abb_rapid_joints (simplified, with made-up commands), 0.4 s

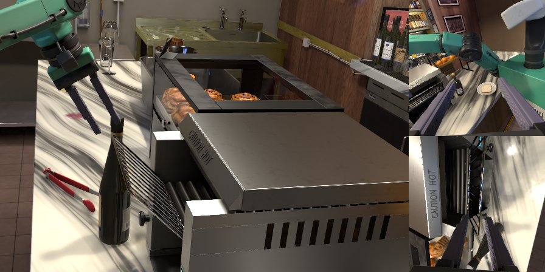R joints 143 -18 132 60 17 81 139, 545 -312 384, 12 -48 -87, -20 85 -49, 30. L joints 93 52 -65 88 -12 87 -69, 331 59 505, -47 -86 -18, -86 49 -13, 80. Torso joints 946. Camera -406 -481 743, 93 -2 -36, 1 -100 8
T_ROB_R: MoveAbsJ [142.7,-18.4,131.9,59.7,17.2,81.4,138.7], v10, fine, tool0;
T_ROB_R: g_MoveTo 30.0;
T_ROB_L: MoveAbsJ [93.1,52.1,-65.3,88.3,-12.0,87.4,-69.3], v10, fine, tool0;
T_ROB_L: g_MoveTo 80.0;
Set_torso [945.5];

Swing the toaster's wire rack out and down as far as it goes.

T_ROB_R: MoveAbsJ [138.4,-18.6,135.0,56.6,13.6,76.4,142.5], v150, fine, tool0;
T_ROB_L: MoveAbsJ [93.2,52.1,-65.2,88.5,-11.9,87.3,-69.1], v10, fine, tool0;
Set_torso [944.4];
